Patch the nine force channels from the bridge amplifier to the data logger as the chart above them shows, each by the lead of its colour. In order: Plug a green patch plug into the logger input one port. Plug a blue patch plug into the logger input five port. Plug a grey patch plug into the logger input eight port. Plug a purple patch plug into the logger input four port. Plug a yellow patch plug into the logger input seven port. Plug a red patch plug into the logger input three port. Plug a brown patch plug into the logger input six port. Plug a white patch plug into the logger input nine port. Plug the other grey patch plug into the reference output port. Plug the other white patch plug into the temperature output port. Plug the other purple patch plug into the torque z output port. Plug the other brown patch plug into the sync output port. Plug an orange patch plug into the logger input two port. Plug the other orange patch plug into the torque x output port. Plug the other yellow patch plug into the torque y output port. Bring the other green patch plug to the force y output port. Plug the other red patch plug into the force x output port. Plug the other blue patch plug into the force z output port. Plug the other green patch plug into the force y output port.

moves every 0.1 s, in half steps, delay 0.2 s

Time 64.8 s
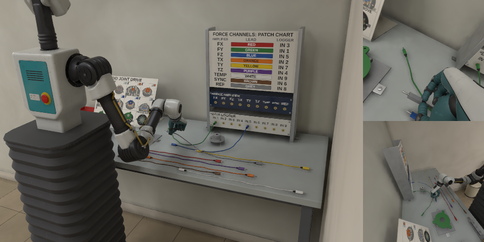C521 R486667639476597510542500591000t518536606i519553607m507544564r490542557l478541552e449641541

R585448569498506500500
R590456564498512500500t501505498i501496498
R587468552496522500500i501495498m500500499r500500499
R580482537494532503500t500506497m500501499l500500499
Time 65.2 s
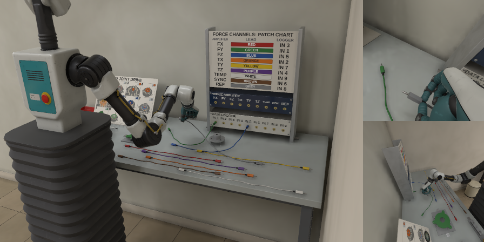C521 R502656653476597510544502590000t518536606i519553607m507544564r490543558l478541552e460634560

R562494520492538503500t500507497i501494497
R547500508494542503500t500508496i501493496
R534504501494544501500t501508496i501493496m500500499r499501499
R526506498496542500500
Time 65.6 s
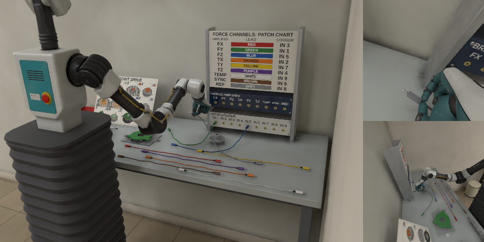C521 R517654660475596511561507579000t517537606i519553608m507545563r490542557l478541551e465627574

R522506496496542500500l501501500
R520508494498542502500t501506497i501494497
R515510493498542500500t501504498i501496498
R515508491498542500500m500500501
